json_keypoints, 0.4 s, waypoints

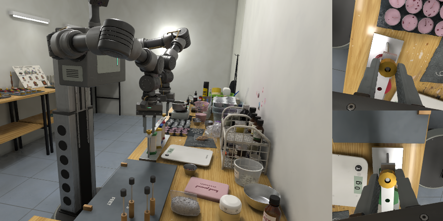R 445 -184 145, 0 0 -100, -93 -36 0, 25. L 408 118 146, 0 0 -100, 99 16 0, 26. Base. Camera 803 -1037 461, -31 92 -24, 95 32 4
{"right": {"points": [445.0, -183.8, 264.7, 466.0, -175.6, 144.7, 424.0, -191.6, 144.7]}, "left": {"points": [407.3, 118.3, 265.6, 430.3, 121.6, 145.6, 385.4, 114.2, 145.5]}, "base": [0.0, 0.0, 0.000]}

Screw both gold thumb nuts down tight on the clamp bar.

{"right": {"points": [444.2, -183.3, 264.7, 453.0, -188.0, 144.7, 435.6, -178.2, 144.7]}, "left": {"points": [406.6, 119.1, 265.3, 414.5, 112.0, 145.4, 399.9, 125.5, 145.3]}}
